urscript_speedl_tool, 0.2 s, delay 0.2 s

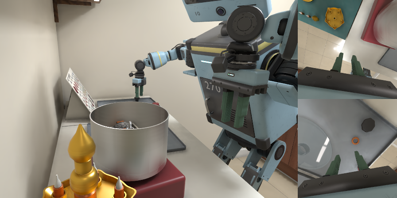R -60 394 1432, -1 100 -1, 48 2 88, 45. L 198 181 459, 0 100 0, -46 0 89, 27. Base. Camera 1261, 1 28 96, 100 -2 0

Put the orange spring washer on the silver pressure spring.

speedl(in_tool([0.023, 0.040, 0.016, 0.02, -0.02, 0.03]), a=5) # right
rq_move(151) # right
speedl(in_tool([0.000, 0.000, 0.000, 0.00, 0.00, 0.00]), a=5) # left
rq_move(193) # left
set_base([0.000, 0.000, 0.00])
